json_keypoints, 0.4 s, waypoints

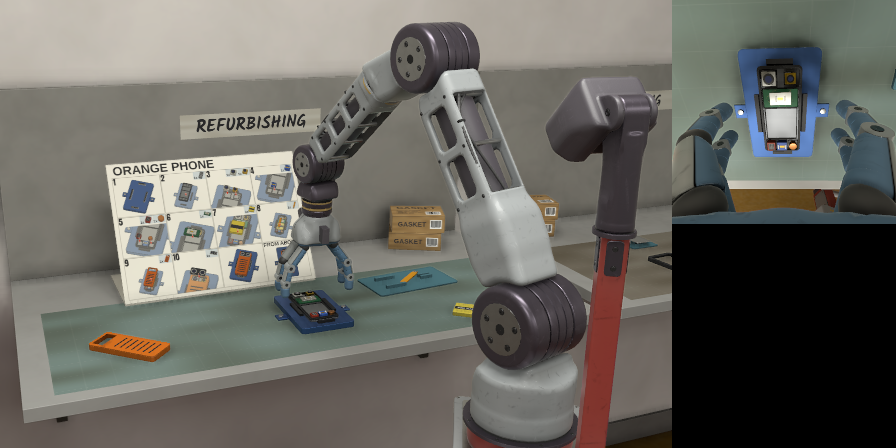R 700 -379 62, 3 -3 -100, -86 -51 -1, 116, tips 19 -66 147, 18 67 147, -18 67 147, -18 -67 147. Base. Camera 437 1169 661, 14 -95 -29, -99 -14 1
{"arm": {"points": [695.8, -375.4, 182.0, 758.6, -344.2, 63.1, 641.3, -413.8, 61.2], "thumb": [18.5, -65.6, 147.0], "index": [18.4, 66.7, 147.1], "middle": [-18.4, 66.6, 147.2], "ring": [-18.4, -66.6, 147.2]}, "base": [0.0, 0.0, 0.000]}

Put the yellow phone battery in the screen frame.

{"arm": {"points": [641.0, -364.0, 195.5, 707.9, -359.5, 81.8, 609.9, -409.3, 75.4], "thumb": [18.5, -54.7, 146.4], "index": [18.4, 49.5, 146.5], "middle": [-18.4, 49.3, 146.6], "ring": [-18.4, -49.6, 146.6]}, "base": [-0.1, -0.1, 0.000]}
